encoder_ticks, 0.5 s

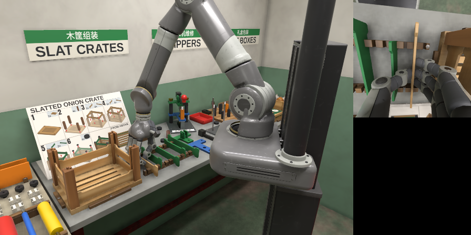R joints 21 31 13 127 -13 25 -69, 485 -49 41, 4 6 -100, 51 86 7, 1, tips 0 -11 175, 30 15 177, 0 14 178, -30 14 178. Torso joints 762. Base. Camera 54 801 570, 29 -89 -34, -95 -31 0
2284,2399,2195,3487,1894,2338,1262,1,0,-11,175,30,15,177,0,14,178,-30,14,178,762,0,0,2048

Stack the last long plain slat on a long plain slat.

2288,2372,2205,3487,1894,2371,1254,0,0,1,169,30,9,175,0,7,175,-30,6,175,762,0,0,2048
